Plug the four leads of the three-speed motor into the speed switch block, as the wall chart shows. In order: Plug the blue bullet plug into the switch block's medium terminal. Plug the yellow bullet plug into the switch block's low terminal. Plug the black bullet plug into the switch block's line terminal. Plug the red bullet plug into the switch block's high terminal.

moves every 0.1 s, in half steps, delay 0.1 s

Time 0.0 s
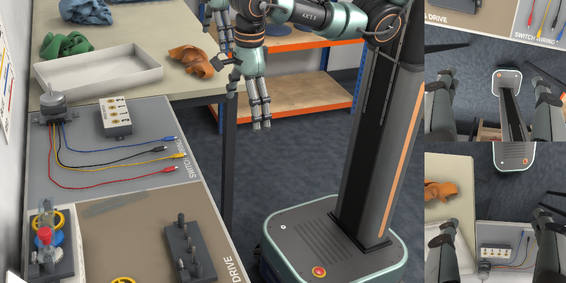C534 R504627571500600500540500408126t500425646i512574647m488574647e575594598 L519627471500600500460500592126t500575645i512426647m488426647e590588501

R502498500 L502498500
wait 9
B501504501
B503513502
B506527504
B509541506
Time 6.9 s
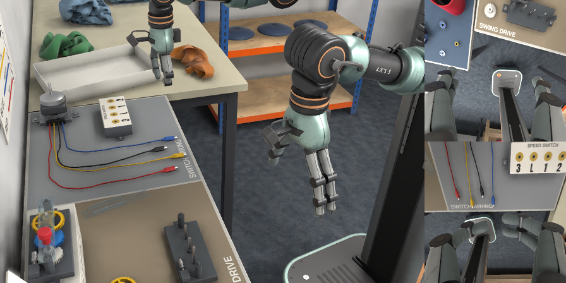C534 R471637521500600500468500595021t500480629i512518630m488518630e545584552 L538627408500600500454500589126t500575645i512426647m488426647e607588443

R502496500
hold
R502500500 L502502500
R502510500e498510498 L502510500e498510498
R502524500e498526498 L502524500e498526498
R502538500e498540498 L504538501e498540498
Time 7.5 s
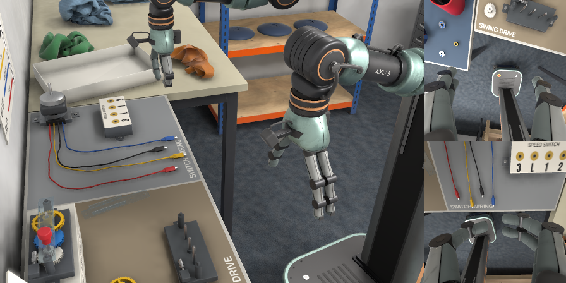C534 R471639521500600500468500595021t500480629i512518630m488518630e545585552 L538629408500600500454500589126t500575645i512426647m488426647e607589443

R502546500e498544498 L502548498e498544498
R502554500e498546498 L502554498e500546498
R502548500e498544498 L502548500e498544498
R502546500e498544498 L504546501e498544498
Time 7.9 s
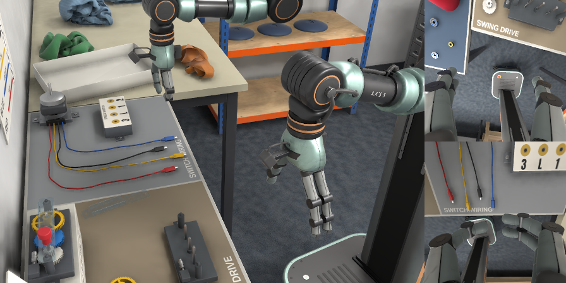C534 R471649521500600500468500595021t500480629i512518630m488518630e545594552 L538640408500600500454500589126t500575645i512426647m488426647e608598443

R502542500e498544498 L502544500e498544498
R504542501e498544498 L502542500e498544498
R504540499e498544498 L502540500e496544497
R502544500e498544498 L502544500e498544498
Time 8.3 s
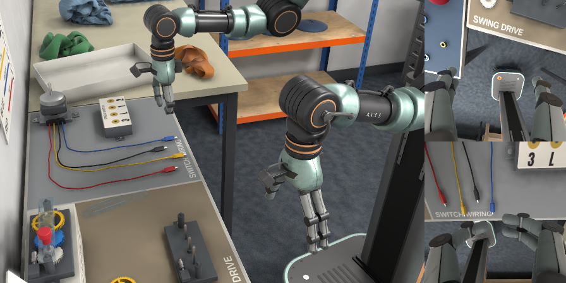C534 R471659521500600500468500595021t500480629i512518630m488518630e545603552 L538649408500600500454500589126t500575645i512426647m488426647e608607443

R502540500e498542498 L502540500e498542498
R502538500e498542498 L502540500e498542498
R502542500e498544498 L502542500e498544498
R502542500e498544498 L502542500e498544498
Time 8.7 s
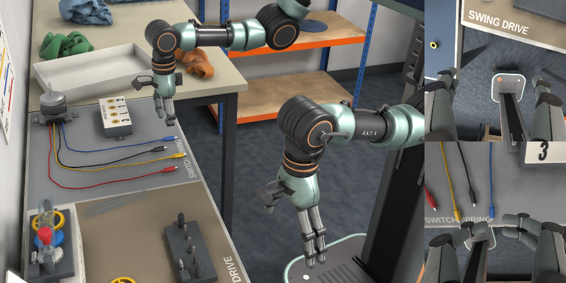C534 R471668521500600500468500595021t500480629i512518630m488518630e545612552 L538658408500600500454500589126t500575645i512426647m488426647e608616443

R502534500e498542500 L502536500e496542497
R502522500e496536499 L502522500e494536497
L502508500
hold
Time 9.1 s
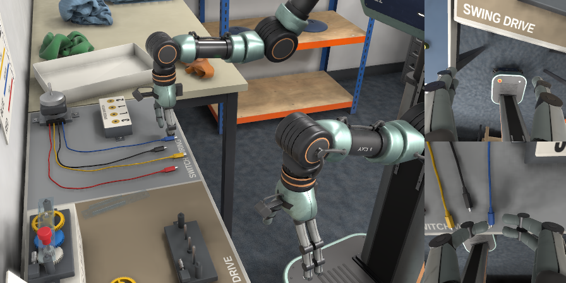C534 R471675521500600500468500595021t500480629i512518630m488518630e545621552 L538665408500600500454500589126t500575645i512426647m488426647e607625443

hold
hold
hold
R502504498
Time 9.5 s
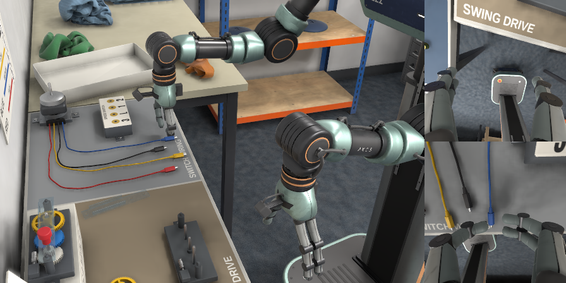C534 R471674521500600500468500595021t500480629i512518630m488518630e544622552 L538664408500600500454500589126t500575645i512426647m488426647e607626443

R503510496
R502520490
R503526486500498502500
R502526488
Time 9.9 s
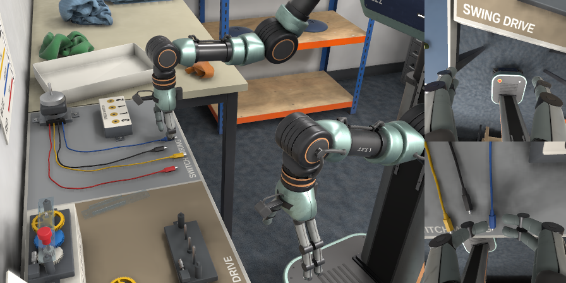C534 R471678520500600500468500595021t500480629i512518630m488518630e545622551 L538665408500600500454500589126t500575645i512426647m488426647e607626443

R503522496
R502512500
R502506500
hold
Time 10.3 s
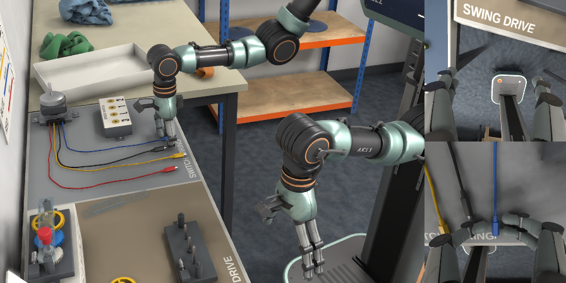C534 R471682518500600500467500594021t500480629i512518630m488518630e545622550 L538665408500600500454500589126t500575645i512426647m488426647e607626443

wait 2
R502500500
R502502500
hold
Rm500500501
Ri500500501
Rt500500501
hold
R502498500
R502496500
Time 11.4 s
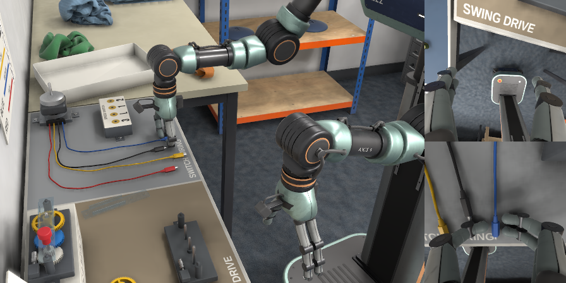C534 R471682518500600500467500595020t500481629i512518631m488518630e545622549 L538665408500600500454500589126t500575645i512426647m488426647e607626443

R502494500
hold
hold
hold
hold
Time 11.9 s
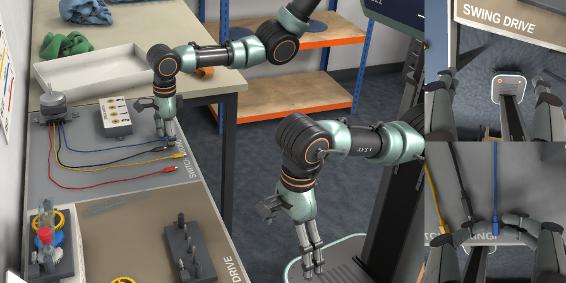C534 R471681518500600500467500595021t500481630i512518631m488518631e545622550 L538665408500600500454500589126t500575645i512426647m488426647e607626443

R502496500t500504500i500495500m500495500
Rt500505500
R502496500i500494500m500494500
Rt500504499i500494499m500494499
Rt500503500i500494500m500494500
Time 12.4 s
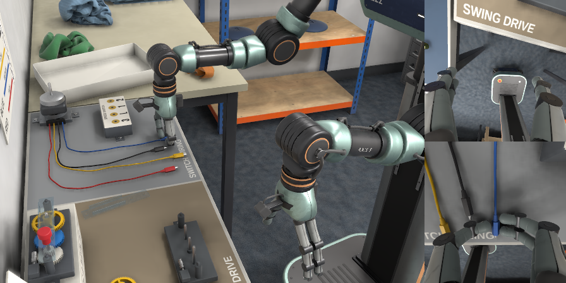C534 R471681518500600500467500595012t500485630i512514631m488514631e545622550 L538665408500600500454500589126t500575645i512426647m488426647e607626443

Rt500503500i500495500m500495500
Rt500499500i500495500m500499500
R502498500t500502498i500498498m500498498
Rt500503497
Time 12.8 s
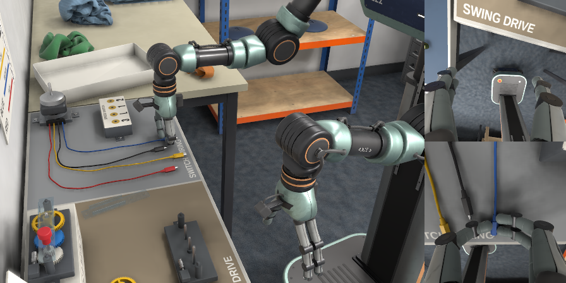C534 R471681519500600500467500595005t500487630i512509631m488510631e545622550 L538665408500600500454500589126t500575645i512426647m488426647e607626443

Rt500505497i500498498m500497498
Rt500503498i500498499m500497499
Rt500501500i500499500m500499500
Rt500499500i500501500m500501500
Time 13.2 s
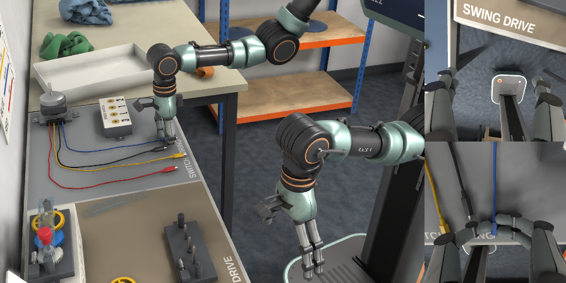C534 R471681519500600500467500595005t500487629i512508630m488509630e545622550 L538665408500600500454500589126t500575645i512426647m488426647e607626443

Rt500497500i500502500m500502500
Rt500496500i500504500m500504500
Rt500495500i500505500m500505500
Rt500496500i500508500m500507500
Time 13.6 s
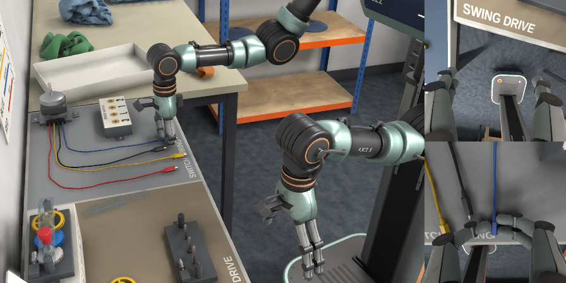C534 R471681519500600500467500595009t500484629i512510630m488511631e545622550 L538665408500600500454500589126t500575645i512426647m488426647e607626443

hold
hold
hold
hold
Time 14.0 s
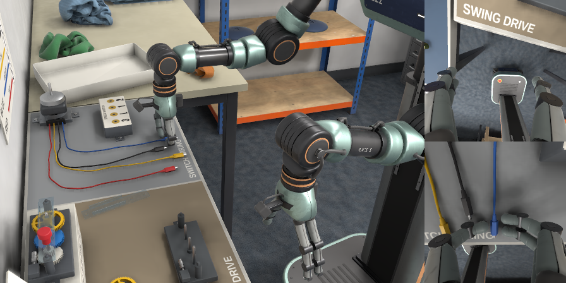C534 R471681519500600500467500595020t500481629i512518630m488518631e545622550 L538665408500600500454500589126t500575645i512426647m488426647e607626443

hold
hold
hold
R502498500
R502500500
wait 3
R502498498500502500500
R503500496500504500500
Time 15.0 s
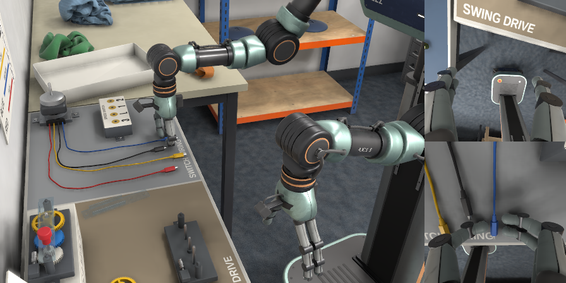C534 R471681519500600500467500595021t500480629i512518630m488518631e545622550 L538665408500600500454500589126t500575645i512426647m488426647e607626443

hold
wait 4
Rt500507500i500495500m500495500
hold
R500498500i500495500m500495500
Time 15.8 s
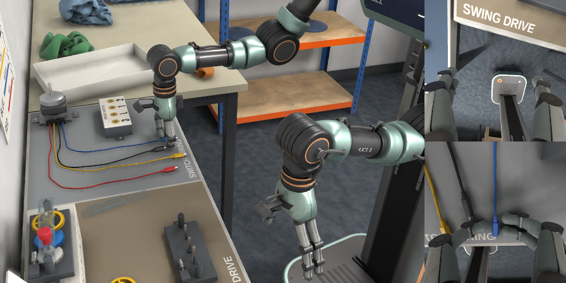C534 R471682518500600500469500595019t500482629i512517630m488517631e545622549 L538665408500600500454500589126t500575645i512426647m488426647e607626443

Rt500503500i500495500m500495500
Rt500502500i500495500m500495500
Rt500498500i500495500m500500499
Rt500501498i500498499m500498498
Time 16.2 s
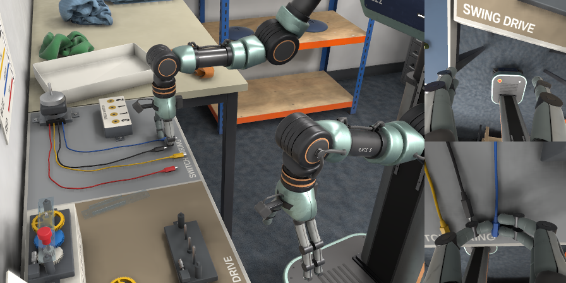C534 R471682518500600500469500595008t500487630i512511631m488512631e545622549 L538665408500600500454500589126t500575645i512426647m488426647e607626443

Rt500507495i500495496m500494496
Rt500513491i500492494m500489494
Rt500514491i500491494m500489494
Rt500512493i500491495m500489495
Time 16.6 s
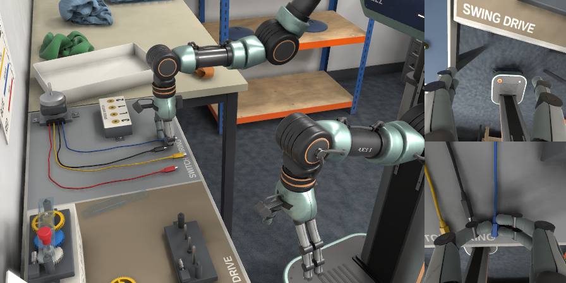C534 R471682518500600500469500595005t500488628i512509629m488511630e545622549 L538665408500600500454500589126t500575645i512426647m488426647e607626443

Rt500510495i500492497m500491496
Rt500508496i500494498m500492497
Rt500506497i500496498m500494498
Rt500503499i500497499m500496499
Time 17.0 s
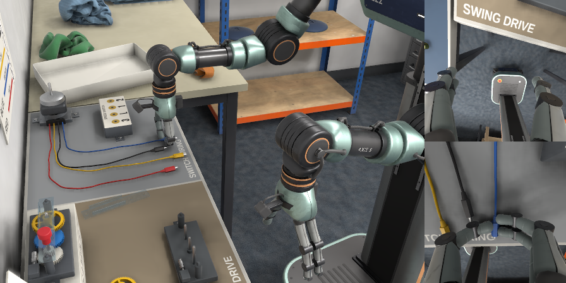C534 R471682518500600500469500595004t500488629i512509630m488511630e545622549 L538665408500600500454500589126t500575645i512426647m488426647e607626443

hold
hold
hold
Ri500498499
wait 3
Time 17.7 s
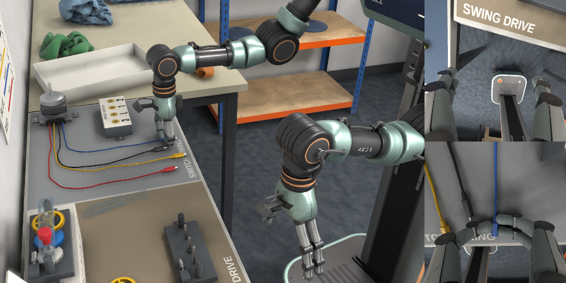C534 R471681518500600500469500595005t500488629i512509630m488511631e545622549 L538665408500600500454500589126t500575645i512426647m488426647e607626443

Rt500502499i500499499m500498499
Rt500499500i500499500m500499500
Rt500498500i500501500m500502500
Rt500497500i500503500m500503500
Rt500496500i500505500m500504500
Rt500494500i500508500m500506500
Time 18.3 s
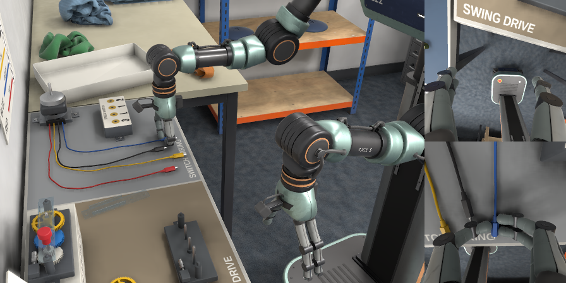C534 R471682518500600500469500595010t500485629i512511630m488513631e545622549 L538665408500600500454500589126t500575645i512426647m488426647e607626443

Rt500496500
hold
hold
hold
hold
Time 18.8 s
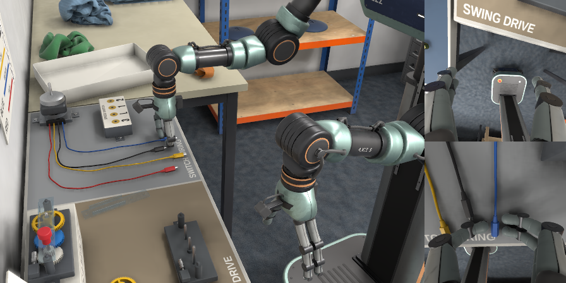C534 R471682518500600500469500595021t500481629i512518630m488518631e545622549 L538665408500600500454500589126t500575645i512426647m488426647e607626443

hold
hold
R502496500
hold
R502496500
R502496500
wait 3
R504496501500504500500
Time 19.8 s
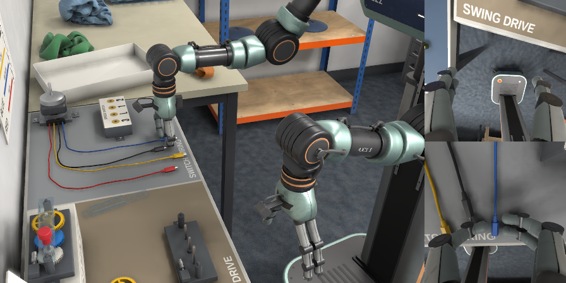C534 R471681518500600500469500595021t500481629i512518630m488518631e545622549 L538665408500600500454500589126t500575645i512426647m488426647e607626443

R504496501500508498500
hold
hold
hold
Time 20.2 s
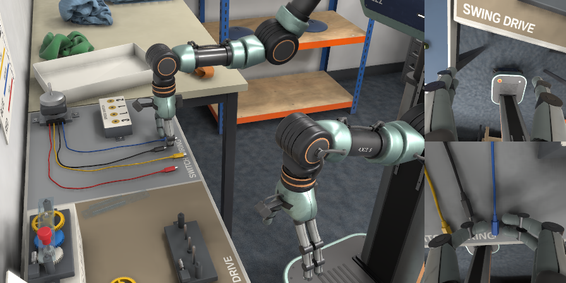C534 R471681518501600500472500596021t500481629i512518630m488518631e545622549 L538665408500600500454500589126t500575645i512426647m488426647e607626443

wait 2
Rt500507500i500495500m500495500
R502498498
Ri500495500m500495500
Rt500503500i500495500m500495500
R502496500t500502500i500495500m500495500
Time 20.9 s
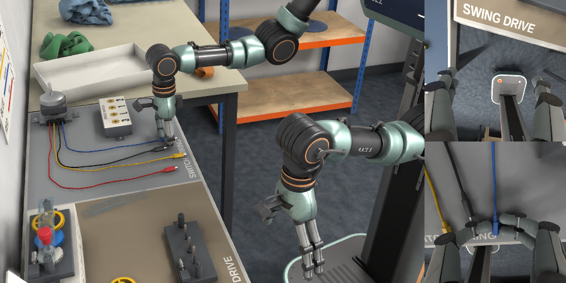C534 R471681518501600500472500596010t500487629i512514630m488514631e545622549 L538665408500600500454500589126t500575645i512426647m488426647e607626443

Rt500503500i500495500m500495500
Rt500498500i500495500m500500499
Rt500500499i500499500m500499499
Rt500505496i500497497m500495497
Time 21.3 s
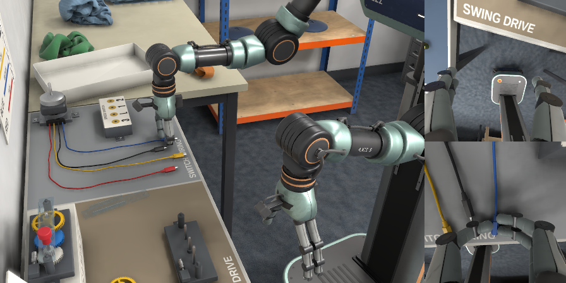C534 R471681518501600500472500596005t500488630i512509631m488510631e545621549 L538665408500600500454500589126t500575645i512426647m488426647e607626443

Rt500504498i500500499m500497499
Rt500504498i500499499m500496499
Rt500504498i500498499m500496498
Rt500505498m500495498
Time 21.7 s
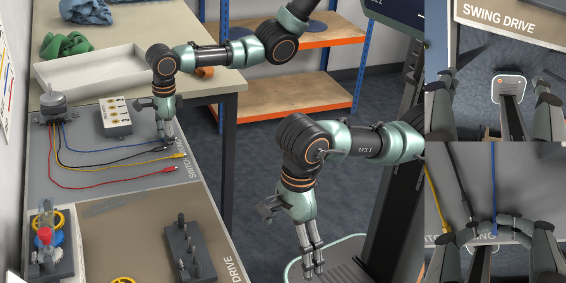C534 R471681518501600500472500596005t500488629i512509630m488510631e545621549 L538665408500600500454500589126t500575645i512426647m488426647e607626443

Rt500505497i500497498m500495497
hold
Rt500506496i500496498m500493496
hold
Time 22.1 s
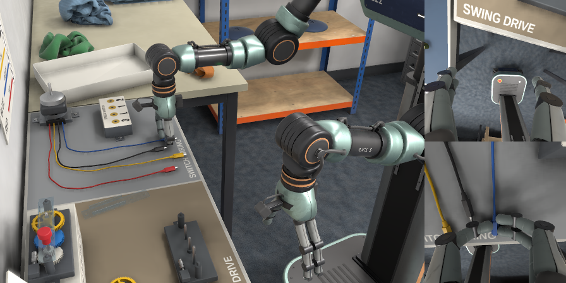C534 R471681518501600500472500596005t500488629i512509630m488510631e545621549 L538665408500600500454500589126t500575645i512426647m488426647e607626443

Rt500507496i500495498
hold
Rt500508495m500492495
Rt500509495i500494497m500491495
hold
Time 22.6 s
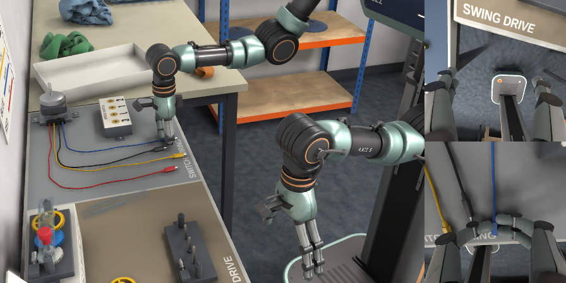C534 R471681518501600500472500596005t500488630i512509630m488510631e545621549 L538665408500600500454500589126t500575645i512426647m488426647e607626443

Rt500510494m500490495
Ri500493496m500490494
hold
Rt500511493i500492496m500489494
hold
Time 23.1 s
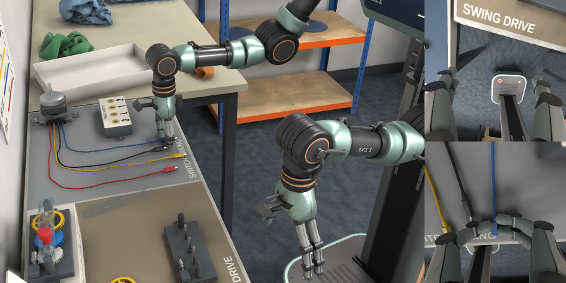C534 R471681518501600500472500596004t500488630i512509630m488510631e545621549 L538665408500600500454500589126t500575645i512426647m488426647e607626443

Rt500512492m500488493
R502496500500500502500t500513492i500491495
R502492500499500506500
R499480504497500514500t500514491m500487492
R494462511495500526500
R486452520489502539500t500514490i500490494m500486491
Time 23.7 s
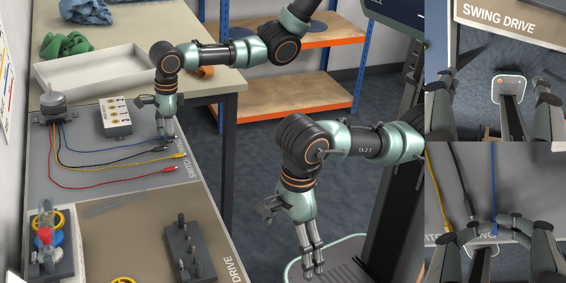C534 R471678518494600499472500596004t500488630i512509631m488510631e547623550 L538665408500600500454500589126t500575645i512426647m488426647e607626443

R481454527481502549500 L504498501
R473460534475500556500
R464464540473498558500
R452466548473496556500
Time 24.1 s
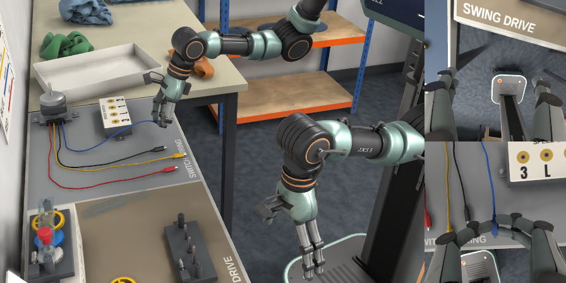C534 R465670524460591486472503596004t500488630i512509631m488510631e557627566 L539665408500600500454500589126t500575645i512426647m488426647e607626443

R443468557474494554500
R434470561476492553500
R429476564478492553500
R429480566480496555500
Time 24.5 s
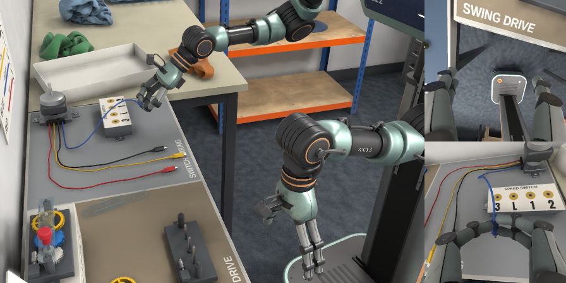C534 R452663535432566469466508594004t500488630i512509631m488510631e562621588 L538665408500600500454500589126t500575645i512426647m488426647e607626443

R429486564485500558500
R434490559489508559500
R442494552493516560500
R452500542494520554500
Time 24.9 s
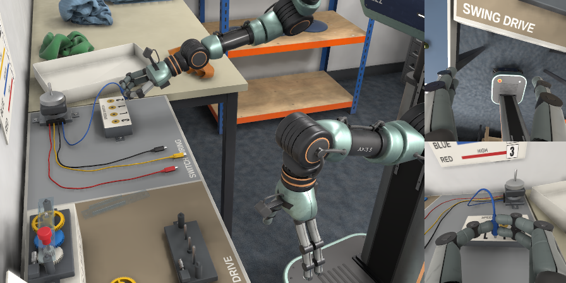C534 R437660548412532466465504594004t500488630i512509631m488510631e562618593 L538665408500600500454500589126t500575645i512426647m488426647e607626443

R459504533496524546500
R469504525495524536500
R476504520498522524500
R485504514500516512500
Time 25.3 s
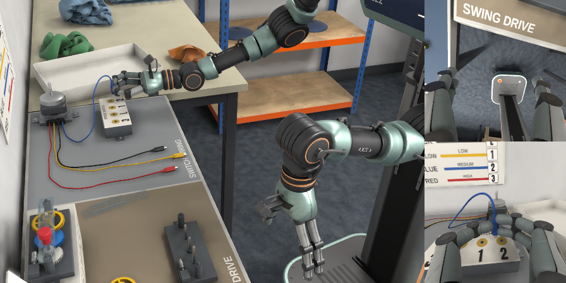C534 R429660555402503479479498598004t500488630i512509631m488510631e557622581 L538665408500600500454500589126t500575645i512426647m488426647e607626443

R492502509
R497500504500504500500
hold
hold
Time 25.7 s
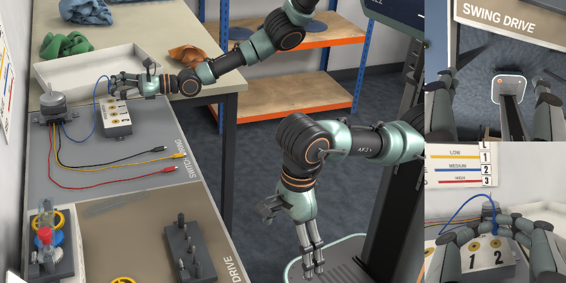C534 R427661557401500485485498599004t500488630i512509631m488510631e554623576 L538665408500600500454500589126t500575645i512426647m488426647e607626443

hold
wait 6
R502502500
R500506500
R500510500500500502500
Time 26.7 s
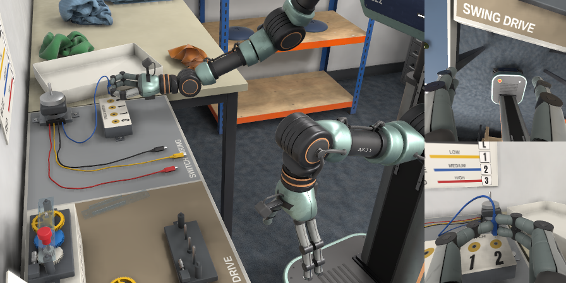C534 R427662557401500485485498599004t500488630i512509631m488510631e554623575 L538665408500600500454500589126t500575645i512426647m488426647e607626443

R500512498
R502514498
R502512498
R504512501
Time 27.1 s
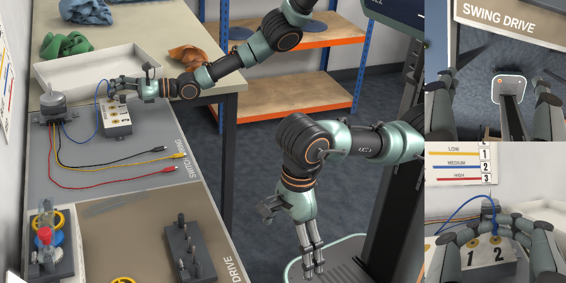C534 R426665557401499485485498599004t500488630i512509631m488510631e551622573 L538665408500600500454500589126t500575645i512426647m488426647e607626443

R504510499
R504512501
R504516501t500515489m500485490
R506520501
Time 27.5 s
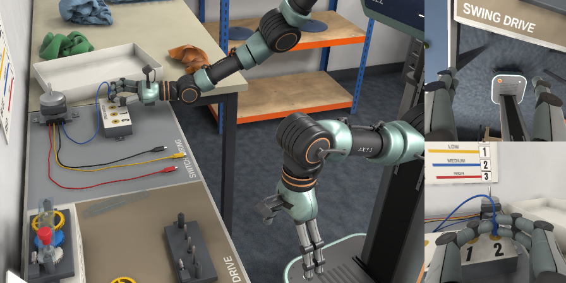C534 R426666557401499485485498599004t500488630i512509631m488510631e549622571 L539665408500600500454500589126t500575645i512426647m488426647e607626443

R506522501
R508524501
R508526501
R508528503
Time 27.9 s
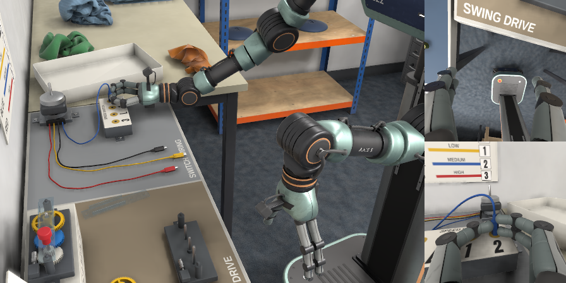C534 R426668557401498485485498599004t500489630i512509631m488510631e547621569 L539665408500600500454500589126t500575645i512426647m488426647e607625443

R509530504i500488492m500486492
hold
R509530504499500494500
hold
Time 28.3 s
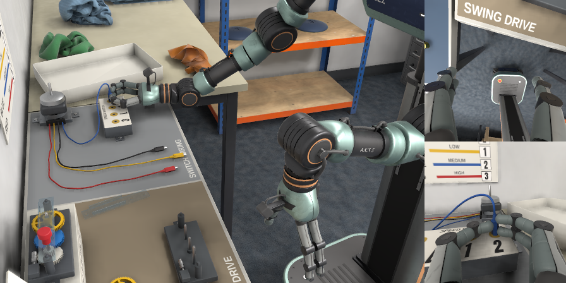C534 R426668557401497485485498599004t500489630i512509631m488510631e546621567 L539665408500600500454500589126t500575645i512426647m488426647e607625443

hold
R508524503
R508518503
R506510503
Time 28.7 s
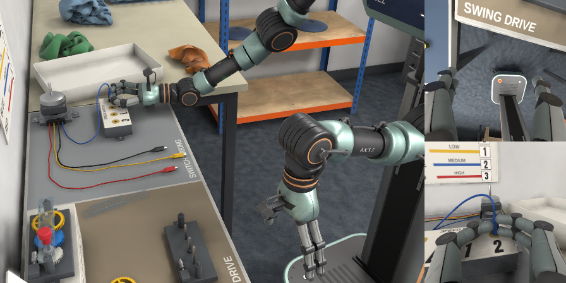C534 R426668557401497485485498599004t500489630i512509631m488510631e546621568 L539665408500600500454500589126t500575645i512426647m488426647e607625443

R504502501
R504498501
R504494501
hold
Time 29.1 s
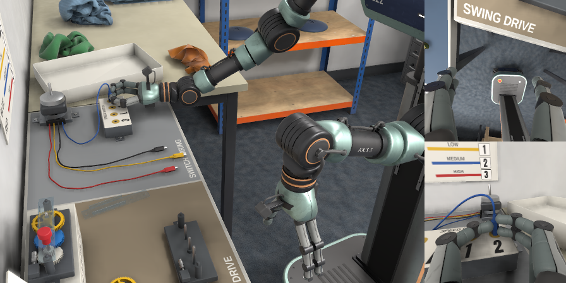C534 R426668557401499485485498599004t500489630i512509630m488510631e549622570 L538665408500600500454500589126t500575645i512426647m488426647e607626443

R502494498
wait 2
Rt500508495i500494497m500493496
Rt500501500i500499500m500499500
Rt500498500i500502500m500501500
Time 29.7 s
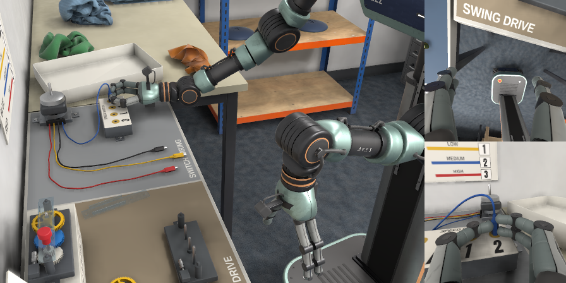C534 R426668557401500485485499599004t500488630i512509631m488510631e549622571 L538665408500600500454500589126t500575645i512426647m488426647e607626443

Rt500497500i500503500m500503500
Rt500496500i500504500m500504500
Rt500492500i500508500m500508500
Rt500494500
